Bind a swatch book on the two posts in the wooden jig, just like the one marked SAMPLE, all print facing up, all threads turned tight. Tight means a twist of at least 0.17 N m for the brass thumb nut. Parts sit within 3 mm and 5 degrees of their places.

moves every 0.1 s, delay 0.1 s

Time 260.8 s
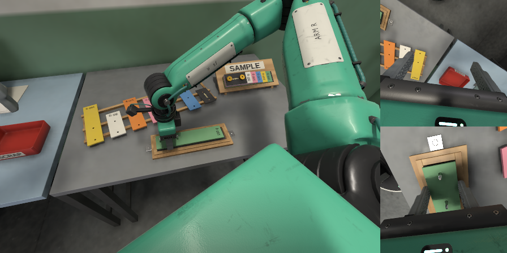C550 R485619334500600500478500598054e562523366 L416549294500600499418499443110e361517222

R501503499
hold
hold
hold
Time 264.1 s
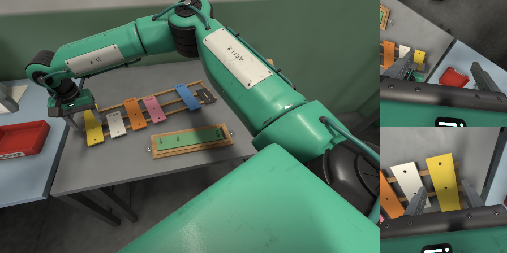C550 R413609343500600500410500455067e504535356 L416549293500600499418500443110e361516222

Re499502500
hold
hold
hold
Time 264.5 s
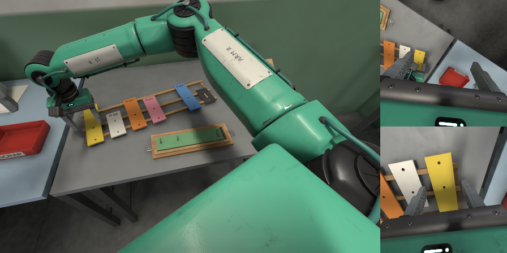C550 R413609343500600500411500455067e504535356 L416549294500600499418500443110e361517222

R502498500
hold
R502499500
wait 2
R504510497
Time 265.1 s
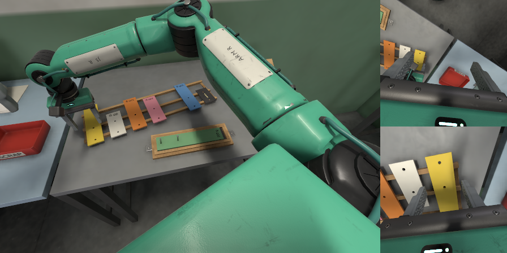C550 R413609344500600500411500455067e505535356 L416549294500600499418500443110e361517222

R506521494
R505523495
R502519498
R501514499
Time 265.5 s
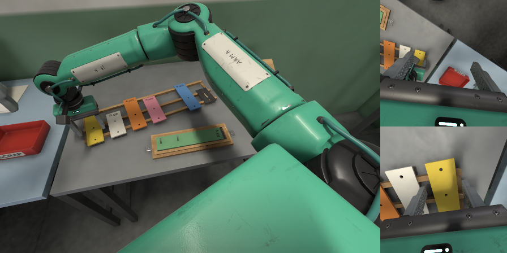C550 R415617342500600500411500455067e504539356 L416549294500600499418500443110e361516222

R501508499
R501502500
R501500500
hold
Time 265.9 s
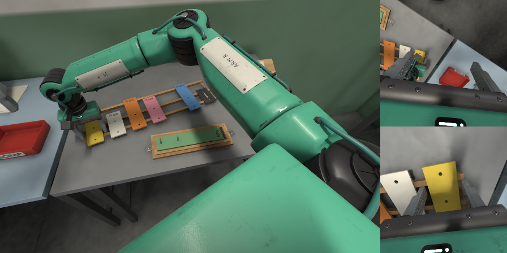C550 R415621342500600500411500455067e504541356 L416549294500600499418500443110e361516222

R501499500500500500460
R502499500500500500460
R502499499500500500460
R501499499500500500490
